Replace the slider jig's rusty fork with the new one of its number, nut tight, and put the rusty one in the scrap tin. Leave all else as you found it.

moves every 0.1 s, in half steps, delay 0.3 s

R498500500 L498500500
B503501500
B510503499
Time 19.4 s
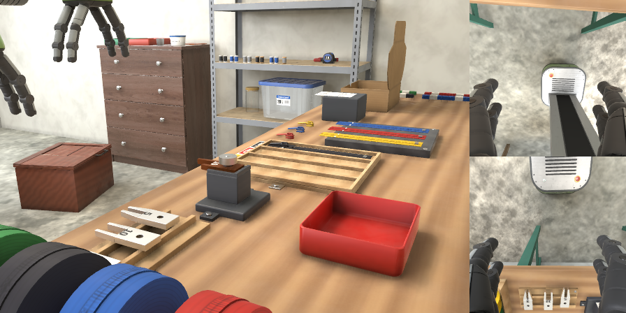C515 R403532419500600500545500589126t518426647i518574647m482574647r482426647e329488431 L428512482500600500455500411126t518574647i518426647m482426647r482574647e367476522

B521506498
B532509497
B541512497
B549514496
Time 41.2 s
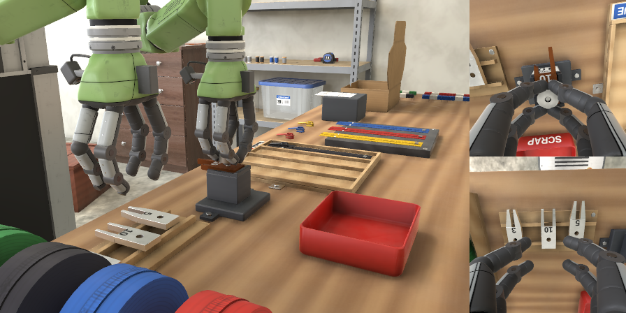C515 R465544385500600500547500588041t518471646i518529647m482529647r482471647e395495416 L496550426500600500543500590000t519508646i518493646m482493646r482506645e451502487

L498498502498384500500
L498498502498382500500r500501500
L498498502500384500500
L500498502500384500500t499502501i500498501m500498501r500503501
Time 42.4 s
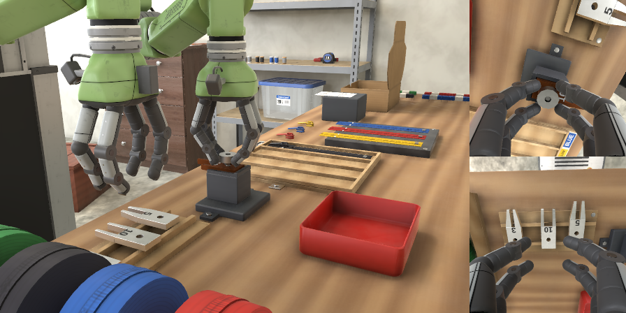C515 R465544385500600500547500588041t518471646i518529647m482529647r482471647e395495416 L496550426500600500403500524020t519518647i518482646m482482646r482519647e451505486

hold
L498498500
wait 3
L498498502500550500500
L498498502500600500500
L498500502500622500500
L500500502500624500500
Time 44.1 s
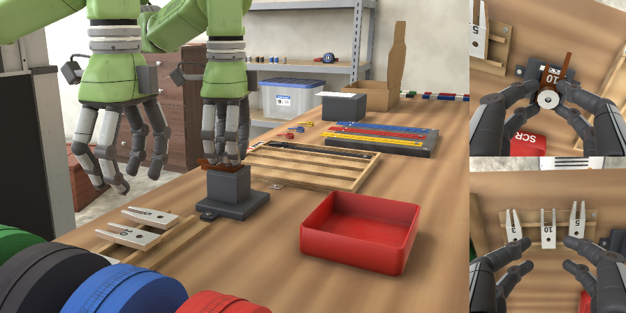C515 R465544385500600500547500588041t518471646i518529647m482529647r482471647e395495416 L496549426500600500545500589021t519518647i518481647m482482646r482518647e451501487

L498500502500626500500
L498500502500626500500
L498498502500626500500
L500498502500624500500
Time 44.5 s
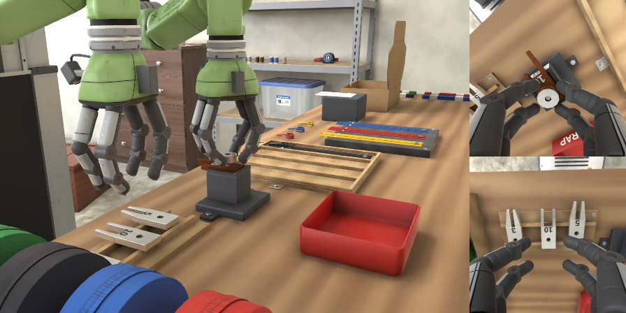C515 R465544385500600500547500588041t518471646i518529647m482529647r482471647e395495416 L496549426500600500595500532021t519518647i518481647m482482646r482518647e451500487

L500498500500626500500
L498500502500626500500
L498498500498626500500
L498498502498624500500
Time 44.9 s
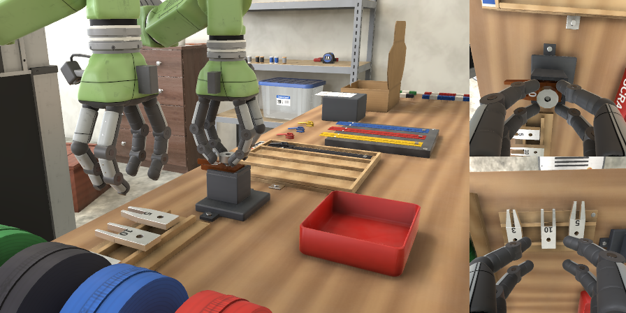C515 R465544385500600500547500588041t518471646i518529647m482529647r482471647e395495416 L496549426500600500584500446021t519518647i518481647m482482646r482518647e451498487

L500498502500624498500
L498500502500624500500
L498500500500626500500
L500498500500626500500t500497500i500503500m500502500r500497500
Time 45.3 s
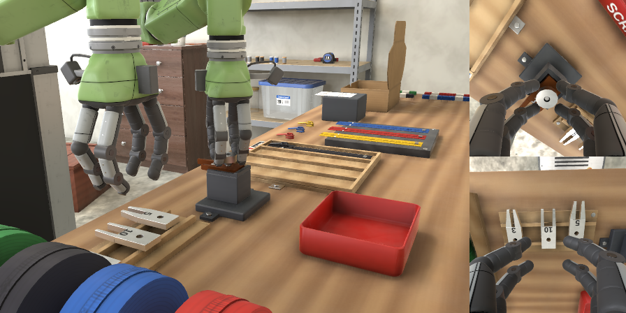C515 R465544385500600500547500588041t518471646i518529647m482529647r482471647e395495416 L496549426500600500499500400021t519518647i518481647m482482646r482518647e450495487

L498498502500624500500t500495500i500505500m500504500r500494500
L498498502500616500500t500495500i500505500m500505500
L498500502500576500500t500495500i500505500m500505500r500494500
L498500502500530500500t500495500i500505500m500505500
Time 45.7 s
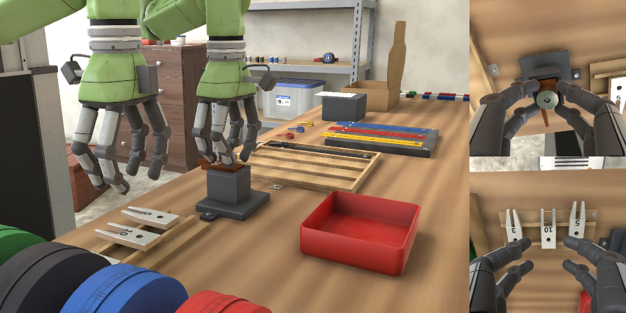C515 R465544385500600500547500588041t518471646i518529647m482529647r482471647e395495416 L496550426500600500428500431020t519518647i518482647m482482646r482518647e450493487

Lt500499500i500502500m500502500r500499500
Lt500497498i500505498m500505498r500494497
L500498500498492500500t500494497i500509496m500509496r500490495
L500498500498454500500t500493497i500510495m500511495r500488495
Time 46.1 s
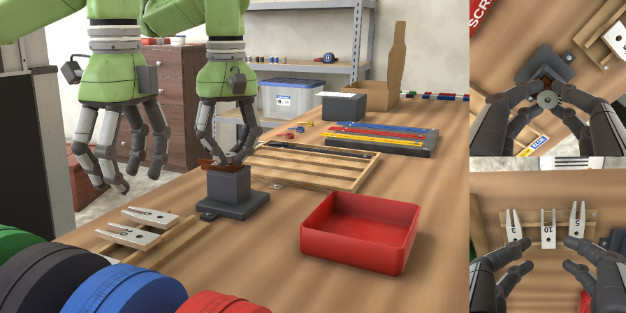C515 R465544385500600500547500588041t518471646i518529647m482529647r482471647e395495416 L496550426500600500402500479008t519512647i518488647m482487647r482511647e450491488

L500498500500410500500i500507497m500508497r500491497
L500496500500388500500t500496498i500507497m500507497r500491496
Re500502500 L500496500500384500500t500495498i500508497m500508497r500491496e500502500
L500496500500384500500m500509496r500490495
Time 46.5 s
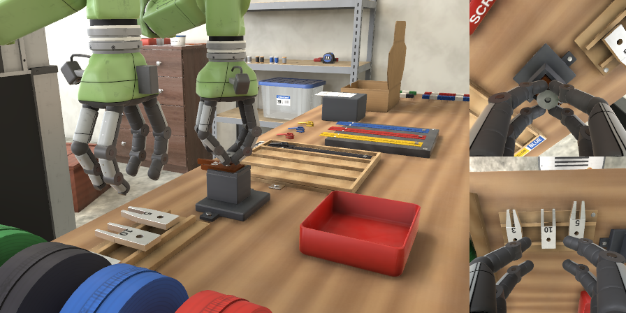C515 R465544385500600500547500588041t518471646i518529647m482529647r482471647e395495416 L496550426500600500406500467000t519508645i518493645m482492645r482507645e450492488

L498496500500384498500t499495498
L498496500500384498500i500508496m500509496
L500496500500382500500
L500496500500382500500
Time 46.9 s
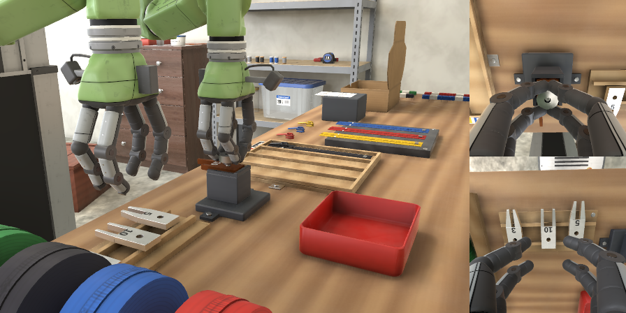C515 R465544385500600500547500588041t518471646i518529647m482529647r482471647e395495416 L496550426500600500459500409000t519506644i518494644m482493644r482506645e450493487

L498496500500384500500
L498496500500384500500
L498496500500382500500
L498496500500382500500
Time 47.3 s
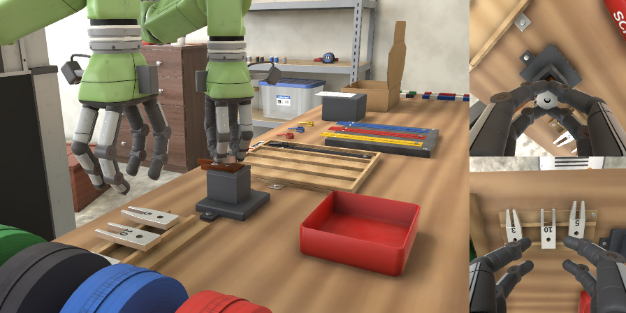C515 R465544385500600500547500588041t518471646i518529647m482529647r482471647e395495416 L496550426500600500549500413000t519506644i518494644m482493644r482505645e450496487

L498496500500384500500
L498496500500384500500
L498496500500382500500
L498496500500384500500
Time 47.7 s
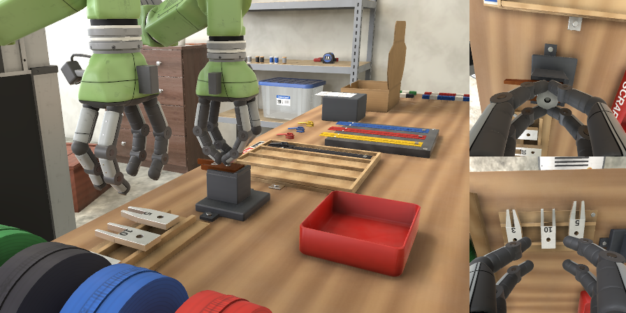C515 R465544385500600500547500588041t518471646i518529647m482529647r482471647e395495416 L496550426500600500598500478000t519506644i518494644m482493644r482505645e450498487

L498496500500384500500
L500496500500384500500
L500496500500382500500
L500496500500382500500
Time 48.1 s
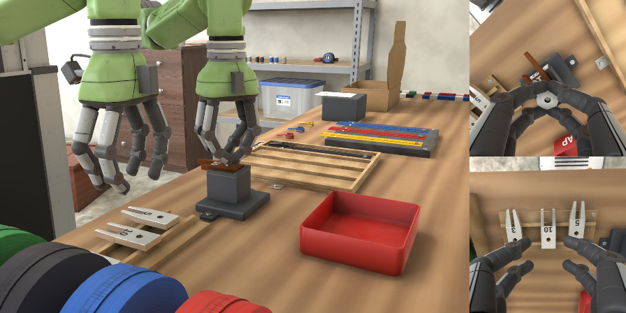C515 R465544385500600500547500588041t518471646i518529647m482529647r482471647e395495416 L496550426500600500587500548000t519506644i518494644m482493644r482505645e450500487

L500496500500384500500
L500496500500384498500
L500496500500384498500
L498496500500384500500
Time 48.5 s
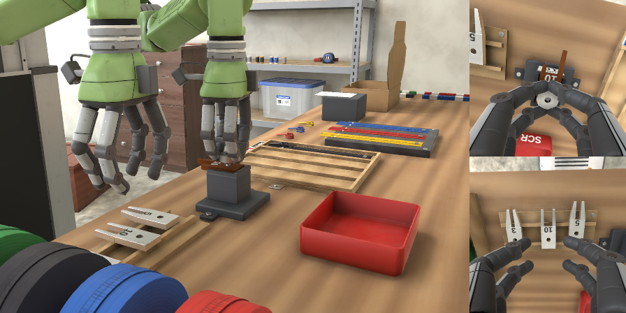C515 R465544385500600500547500588041t518471646i518529647m482529647r482471647e395495416 L496550426500600500512500599000t519506644i518494644m482493644r482506645e451502486

L500496500498384500500m500508497r500491496
L500496500500382500500t500499500i500503499m500504499r500496498
L498496500500390500500t500506501i500494501m500495501r500505500
L498496500500430500500t500511502i500488502m500489502r500511501
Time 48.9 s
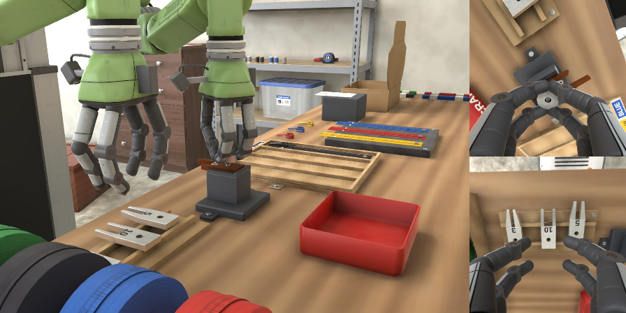C515 R465544385500600500547500588041t518471646i518529647m482529647r482471647e395495416 L496550426500600500444500583000t519506645i518495644m482493644r482506645e451503486

Lt499511502i500487502m500488502r500512502
L498498502500496500500t499508501i500488502m500489502r500511502
Lt500503500i500495501m500496501r500508501
Li500499500r500502500
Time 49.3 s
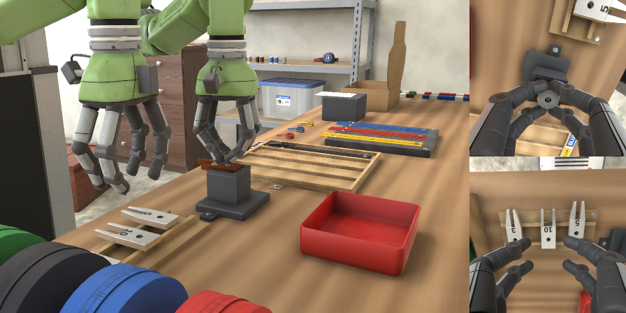C515 R465544385500600500547500588041t518471646i518529647m482529647r482471647e395495416 L496549426500600500403500524009t519514646i518488645m482488646r482512645e451503486

Lm500501500r500499500
L498502502
L498502504i500501500r500498500
hold
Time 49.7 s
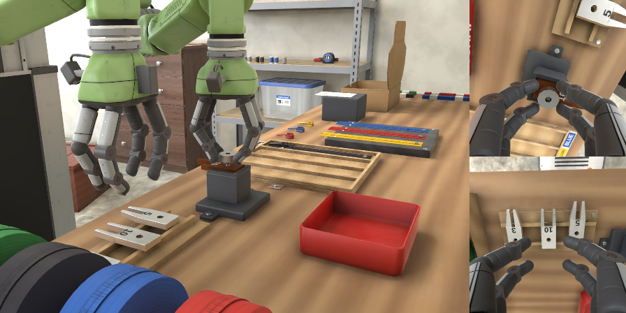C515 R465544385500600500547500588041t518471646i518529647m482529647r482471647e395495416 L496549426500600500403500524022t518518647i518481647m482481647r482521647e451503486

hold
hold
L498498500500548500500
L498500500500598500500
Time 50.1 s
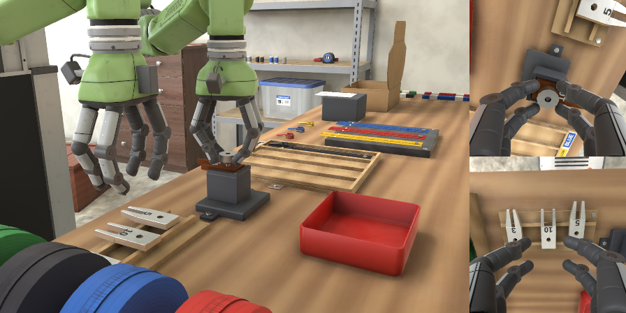C515 R465544385500600500547500588041t518471646i518529647m482529647r482471647e395495416 L496549426500600500403500524021t519518646i518482647m482481647r482518647e451503486

L498500502500624500500
L498498502500626500500
L500498502500626500500
L498500502500626500500
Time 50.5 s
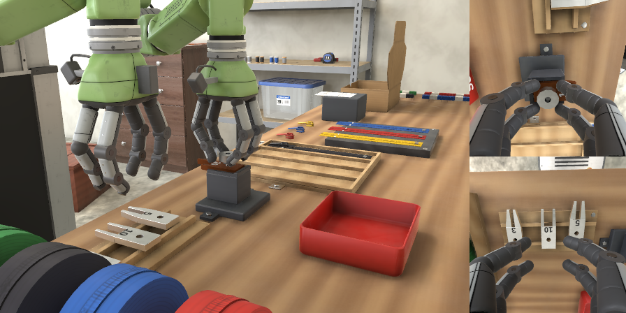C515 R465544385500600500547500588041t518471646i518529647m482529647r482471647e395495416 L496550426500600500422500563021t519518646i518482647m482482647r482518647e451503486

L500500502498624500500
L498500500500624500500
L500498500500626500500
L498498500500626500500
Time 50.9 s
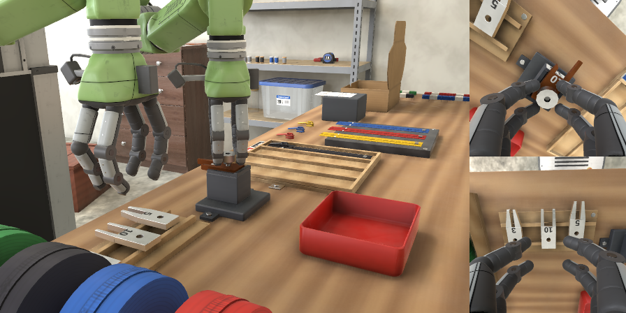C515 R465544385500600500547500588041t518471646i518529647m482529647r482471647e395495416 L496550426500600500512500599020t519518646i518482647m482482647r482518647e451502487

L498498502500626500500
L498500502500626500500
L500500502500626500500
L500498502498624500500
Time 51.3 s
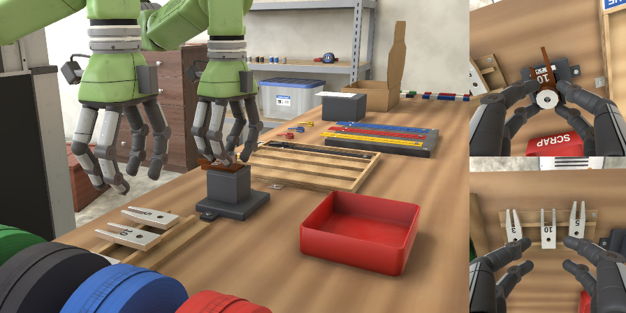C515 R465544385500600500547500588041t518471646i518529647m482529647r482471647e395495416 L496550426500600500579500562020t519518646i518482647m482482647r482518647e451500487

L498498502498624500500
L498500502500626498500
L498500502500626498500
L498500502500626500500
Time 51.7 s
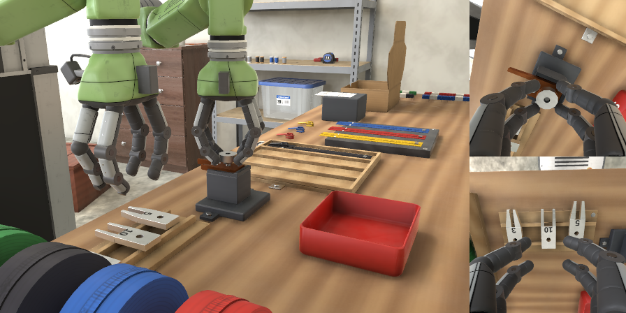C515 R465544385500600500547500588041t518471646i518529647m482529647r482471647e395495416 L496549426499600500597500477020t519518646i518482647m482482647r482518647e451499487

L498498500500624500500
L500498500500624500500t500498500i500503500m500504500r500497500
L500498502500626500500t500495500i500505500m500506500r500495500
L498498502498618500500i500505500r500495500
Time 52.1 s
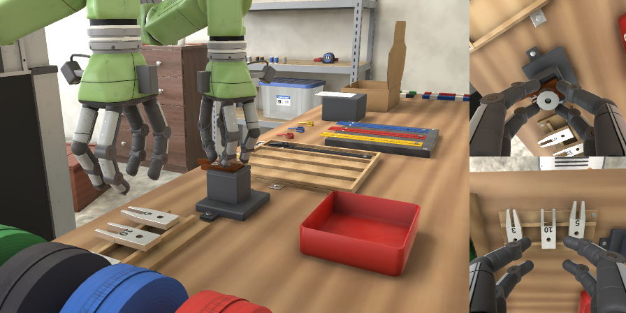C515 R465544385500600500547500588041t518471646i518529647m482529647r482471647e395495416 L496550426500600500542500409020t519518646i518482647m482482647r482518647e450497487

L498500502498574500500t500495500i500505500m500506500r500494500
L498498502500530498500t500495500i500505500r500495500
L498500502t500498499i500503498m500504498r500496498
L498500500500500500500t500496498i500507497m500508496r500492496
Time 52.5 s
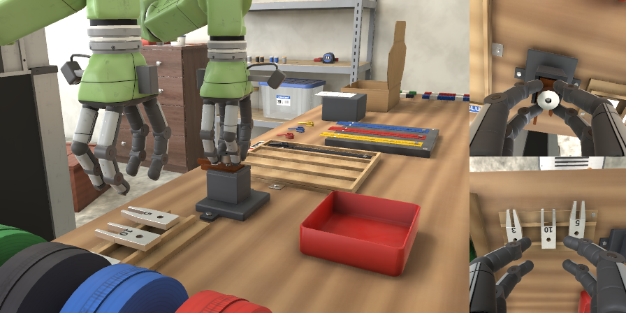C515 R465544385500600500547500588041t518471646i518529647m482529647r482471647e395495416 L496550426500600500461500408012t519514646i518486647m482487647r482514647e450494488

L500500502500492500500t500494497i500509496m500511495r500490495
L500498502500454500500r500491497
L500498502500414500500
L500498500498392500500t499496499i500506498m500508497r500492497
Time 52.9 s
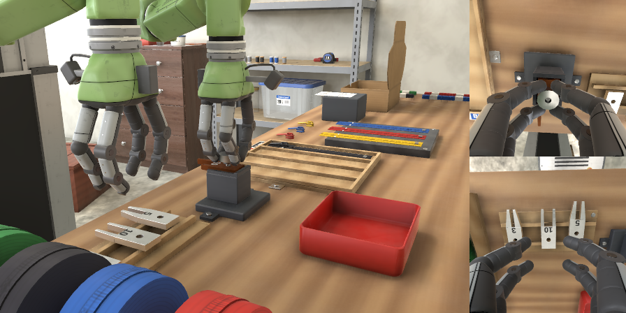C515 R465544385500600500547500588041t518471646i518529647m482529647r482471647e395495416 L496550426500600500457500410002t519510645i518492645m482492645r482509645e450494488

L500498500500390500500t499495498i500507497m500509496r500491496
L500498500500388500500t500494498i500509497m500510496r500490496
L500498500500388500500i500509496
L500498502500388500500
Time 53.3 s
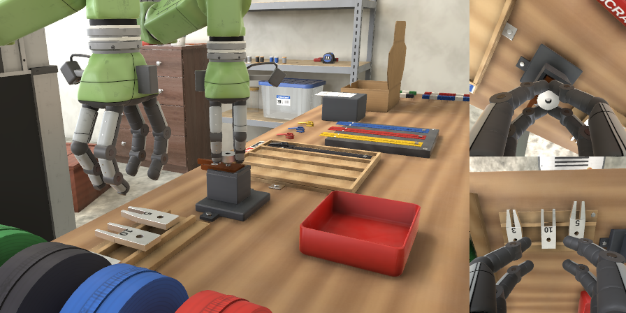C515 R465544385500600500547500588041t518471646i518529647m482529647r482471647e395495416 L496550426500600500524500403000t519508645i518494645m482494645r482507645e450496488

L500498502500388500500t499495498r500490496
L502498502500388500500i500509496
L502498502500388500500
L500498502500388500500i500508497m500509496r500492496
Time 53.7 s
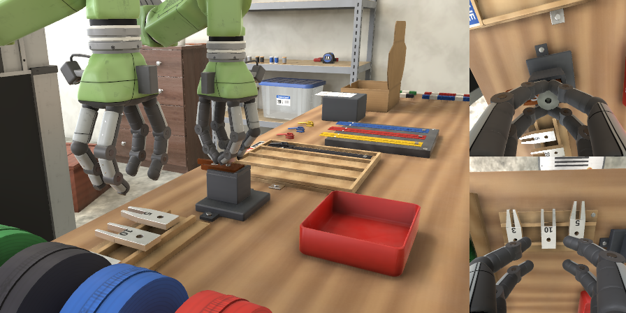C515 R465544385500600500547500588041t518471646i518529647m482529647r482471647e395495416 L496550426500600500586500449000t519506645i518495644m482494645r482506645e450498487

L500498502500388500500t499497499i500507498m500508497r500493497
L500498502500388500500i500506498m500506497r500494497
L500498502500388500500t500498499i500505498m500505498r500495498
L500498502500388500500t500499500i500503499m500504499r500497499
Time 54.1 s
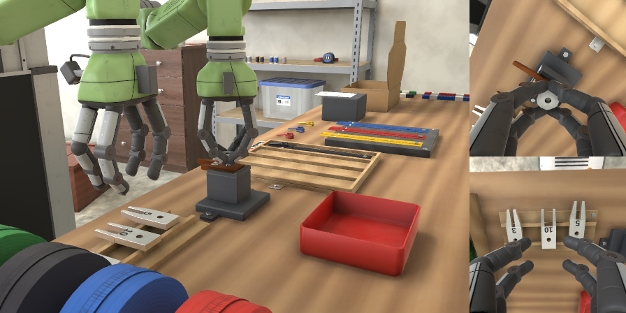C515 R465544385500600500547500588041t518471646i518529647m482529647r482471647e395495416 L496550426500600499596500527000t519506645i518494645m482494645r482505645e450500487

L500498502500388500500i500502499m500502499r500499499
L500500502500390500500t499500501i500501500m500502500r500499500
L500500502500390500500i500501500m500501500r500499500
L500500502500388500500t499501500i500501500m500501500r500499500
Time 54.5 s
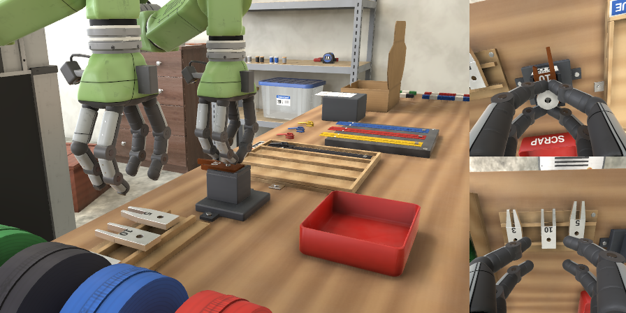C515 R465544385500600500547500588041t518471646i518529647m482529647r482471647e395495416 L496549426500600500548500588000t519507645i518494646m482493646r482506646e451501487

L500500504500388500500i500500499m500499500r500500499
L500500504500388500500i500499500
L498500502500388500500
L498500502498388500500
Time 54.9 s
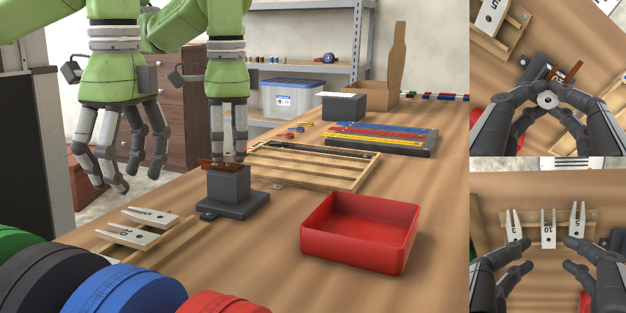C515 R465544385500600500547500588041t518471646i518529647m482529647r482471647e395495416 L496549426500600500481500598000t519508646i518493646m482493646r482507646e451502487

L500496502498396500500t500497499i500504498m500504498r500496498
L500484502500434500500t500496498i500507497m500507497r500493497
R501500506 L500470504500474500500t500495498i500508497m500508497r500492497
R510500521498500496500 L507468513t499496499i500506498m500506498r500494498
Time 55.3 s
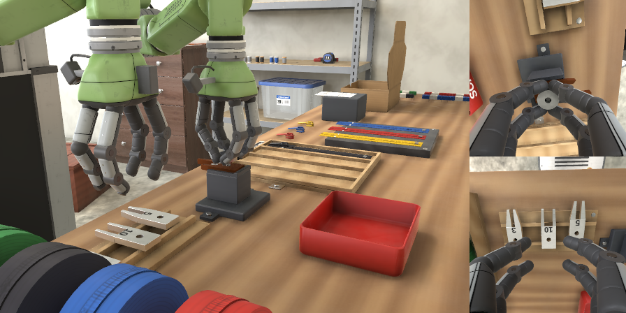C515 R465544385500600500547500588041t518471646i518529647m482529647r482471647e395495416 L496550426500600500416501555000t519508646i518492646m482493646r482508645e451503487

R522500542495500490500 L517476529t499498500i500504499m500504499r500495499
R536500565493500487500 L533488551i500503499m500502499r500496499
R543502580492500483500 L549494570t499499499i500503499m500502499r500497499
R548502588490500481500 L558498583
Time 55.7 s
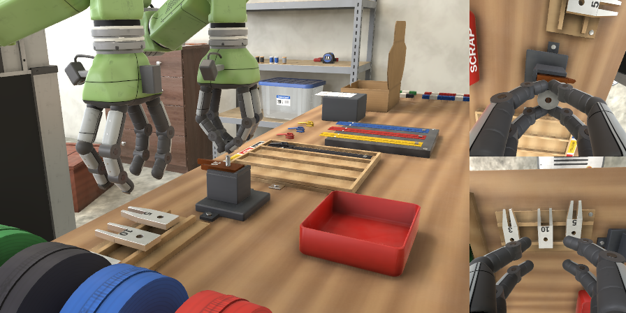C515 R467544388502600499547500588041t518471646i518529647m482529647r482471647e395495416 L497545428500600499407500537000t519507646i518493645m482494645r482507645e451503486

R550502588490500481500 L560498587t499499499i500502499m500501499r500498499
R550502590490500481500 L560500589t500499500i500501500m500501500
R550502588492500481500 L560500585r500499500
R546502584492500481500 L558500583502500500500t499500500m500501500
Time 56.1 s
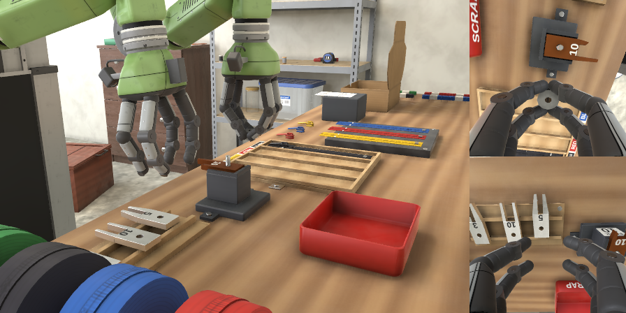C515 R476545404514599492548501588041t518471646i518529647m482529647r482471647e392497418 L507544442500600499407500537000t519508646i518493646m482493646r482507646e452503491

R541500575492500483500 L553498575t499500500i500501500m500500499
R531500557495500486500 L539498559r500499500
R522500538497500490500 L526498540i500500499m500499500
R508500519 L512498521
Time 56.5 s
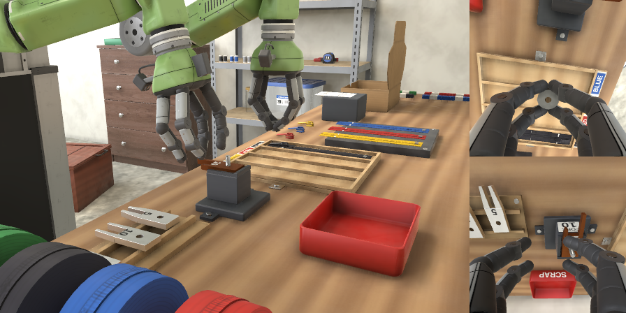C515 R487545422526595485548500588041t518471646i518529647m482529647r482471647e394498419 L520544460500600499407500537000t519508646i518493646m482493646r482508646e454503495

hold
Lr500500499
hold
Lt500501500
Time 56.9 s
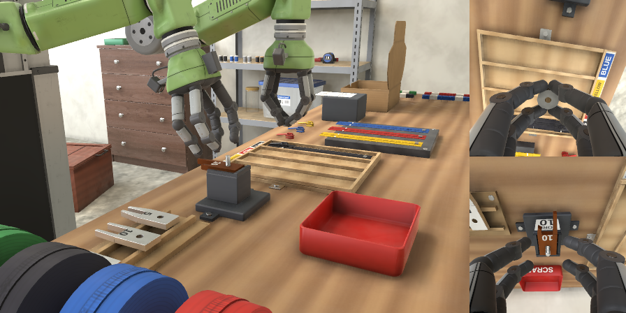C515 R491545429531593483548500588041t518471646i518529647m482529647r482471647e397498420 L525544468500600499407500537000t519508646i518492646m482492646r482508646e457502497

Li500500501
L498498498
Lt499498499i500503499m500503499r500497499
L498498498t499497499i500505498m500505498r500495498
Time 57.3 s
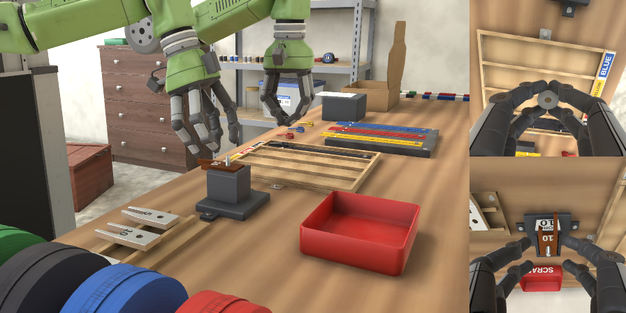C515 R491545429531593483548500588041t518471646i518529647m482529647r482471647e397498420 L525544467500600500407500537000t519508646i518492646m482492646r482508646e457502497

Li500504498m500504499r500496499
hold
Lt500498499i500503499m500502499r500497499
R498508500 Lt500499500i500502500r500498500
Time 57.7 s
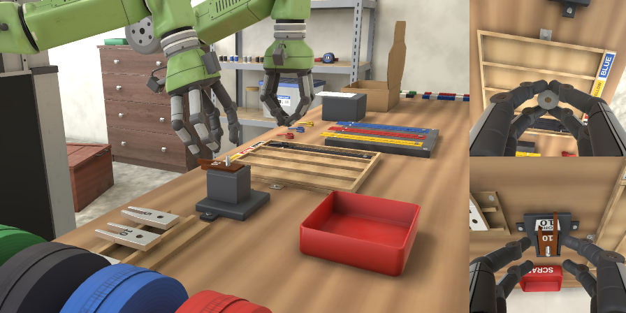C515 R491545429531593483548500588041t518471646i518529647m482529647r482471647e397498420 L525544467500600500407500537000t519508646i518492646m482493646r482508646e457502496

R498528500 Li500501500m500501500r500499500
R498538500t500505500i500494500m500494500r500506500
R498532500t500511500i500488500m500488500r500512500 Lt499500500i500501499
R498518500t500511501i500487500m500487500r500513500 Lm500500499
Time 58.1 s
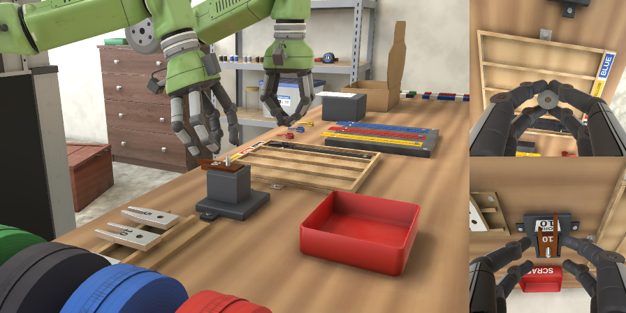C515 R491548429531593483548500588041t518471646i518529647m482529647r482471647e397499420 L525544467500600500407500537000t519508646i518492646m482492646r482508646e457502496

R498508500t500505500i500496499m500496499r500504499
Rt500507497i500488495m500490496r500510496 Lr500500499
Rt500517491i500473487m500477488r500523488
Rt500527486i500461478m500465480r500534480 Li500501500
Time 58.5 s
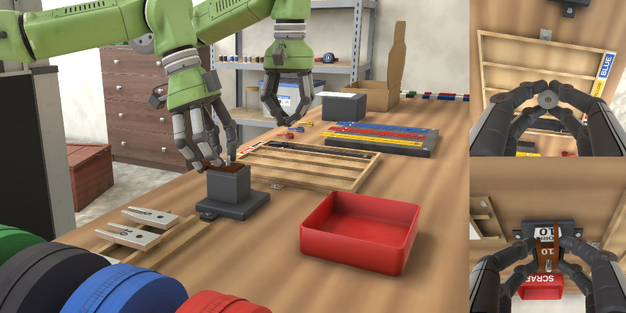C515 R491553429531593483548500588027t518479648i518521648m482518647r482482647e396499420 L525544467500600500407500537001t519509646i518492646m482492646r482508646e457502496

R498488500i500462479r500535479 Lm500500501
R498468500t500525488i500463480
R500454500m500465479
R504450496
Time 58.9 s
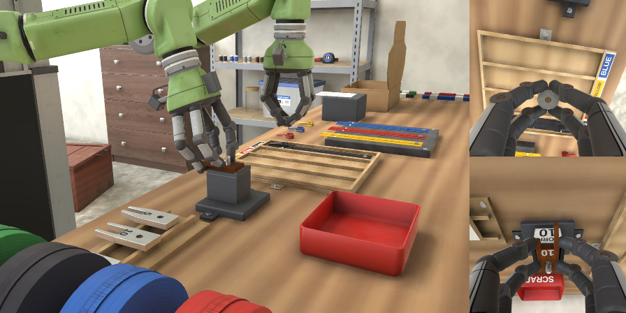C515 R491553429531593483548500588023t518480646i518520646m482518646r482483646e396499420 L525544467500600500407500537001t519509646i518492646m482492645r482508646e457502496

R517460484 Li500500499
R541478468
R566494452
R583502440
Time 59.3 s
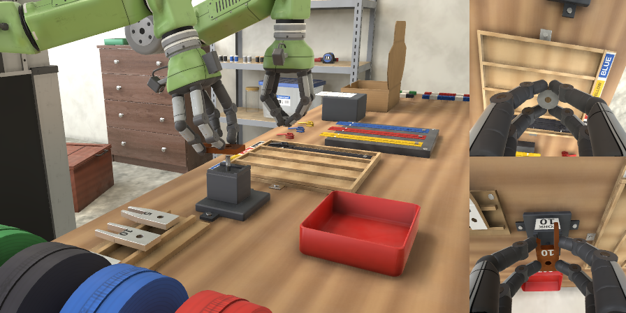C515 R492543427532593483548499588023t519480645i518520646m482518646r482483646e398498421 L525544467500600500407500537001t519509646i518492646m482492646r482508646e457502496

R586506434e580496493
R586510434498502498500 Le502498500
R586516434
R586520434
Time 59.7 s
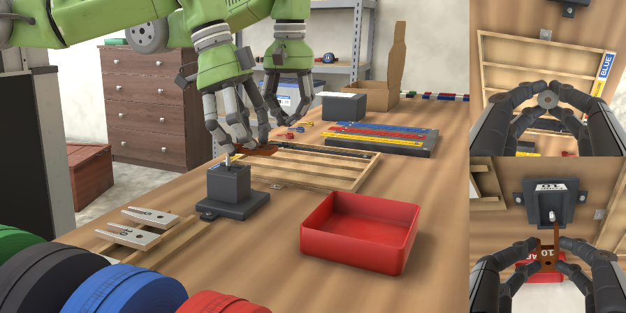C515 R508544416531594484548500588023t519480645i518520646m482518646r482483646e413496420 L525544467500600500407500537001t519508646i518491646m482492646r482508646e457502496

R581526436
R579524441
R570520449500502498500
R551514461
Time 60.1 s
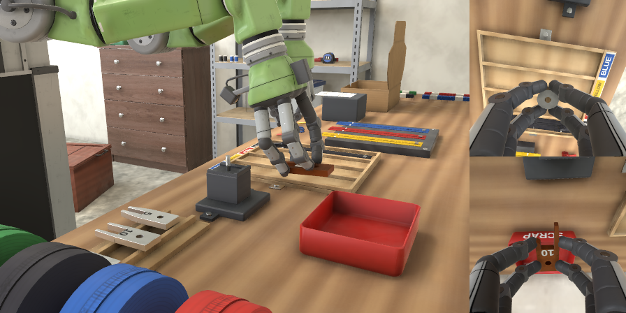C515 R527548403531594483549500587023t519480645i518520646m482518646r482483646e430491417 L525544467500600500407500537001t519508646i518491646m482492646r482508646e456502497

R528508477
R509502491
hold
hold
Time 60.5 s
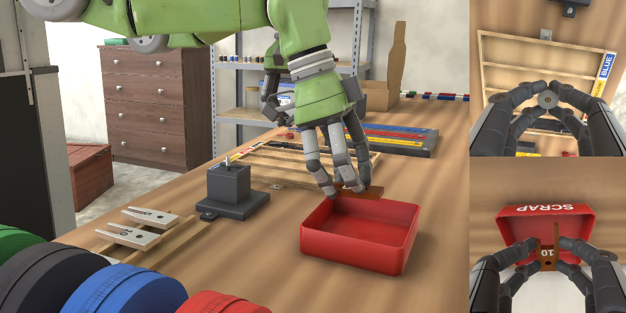C515 R538552395531594482550500587023t519480645i518520646m482518646r482483646e441486414 L525544467500600500407500537001t519508646i518491646m482492646r482508646e456502497

hold
R498522500500498500500
R498546498
R496554498e508510497
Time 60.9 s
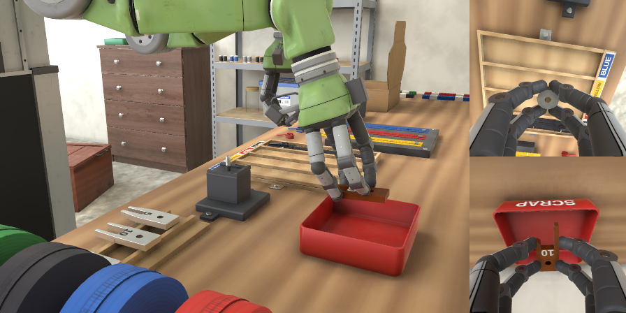C515 R538552394531593482550500587023t519480645i518520646m482518646r482483646e442485413 L525544467500600500407500537001t519508646i518491646m482492646r482508646e456502497

R498544498500498498500t500519492i500471487m500472486r500528485
R496532500t500507498i500490497m500490496r500510496
R498522500t500499500i500501500m500501500r500499500
R498512500t500499500i500501500m500502500r500498500
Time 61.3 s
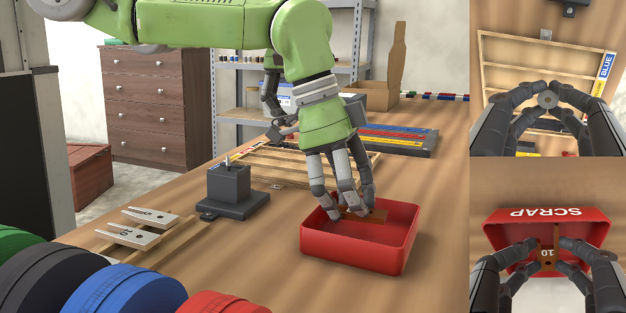C515 R539561394531593483549500587023t519480645i518520646m482518646r482483646e443486413 L525544467500600500407500537001t519508646i518491646m482492646r482508646e457502497

Rt500498500i500501500m500503500r500497500
Rt500498500i500501500m500503500r500496500
Rt500494500i500505500m500508500r500492500
Rt500493500i500506500m500508500r500492500
